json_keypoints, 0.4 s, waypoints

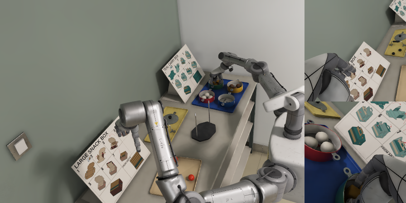R 628 -747 829, 0 0 -100, 93 36 0, 12, tips 15 30 134, 16 69 135, 7 47 74, -11 44 66. L 603 349 1251, 0 0 -100, -87 50 0, 104, tips 9 10 133, 25 -112 135, 6 -113 135, -11 -113 131. Base. Camera 36 987 1995, 47 -68 -56, -87 -47 -15
{"right": {"points": [627.7, -747.6, 949.0, 613.0, -752.9, 829.0, 642.5, -741.6, 829.0], "thumb": [15.2, 30.3, 133.9], "index": [16.4, 69.2, 134.9], "middle": [6.8, 47.0, 74.0], "ring": [-11.0, 44.3, 65.7]}, "left": {"points": [602.9, 349.4, 1371.3, 549.3, 379.6, 1251.1, 656.6, 318.1, 1251.5], "thumb": [8.8, 9.9, 133.1], "index": [24.9, -112.4, 134.9], "middle": [6.5, -112.6, 135.3], "ring": [-11.3, -113.2, 131.3]}, "base": [0.0, 0.0, 0.000]}

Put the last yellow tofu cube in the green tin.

{"right": {"points": [627.9, -747.6, 953.0, 612.2, -753.3, 833.0, 643.7, -741.3, 833.1], "thumb": [15.2, 29.3, 133.9], "index": [16.4, 70.2, 134.9], "middle": [6.7, 47.0, 74.0], "ring": [-11.0, 43.9, 66.1]}, "left": {"points": [602.7, 349.4, 1371.4, 549.2, 379.5, 1251.2, 656.5, 318.0, 1251.7]}}
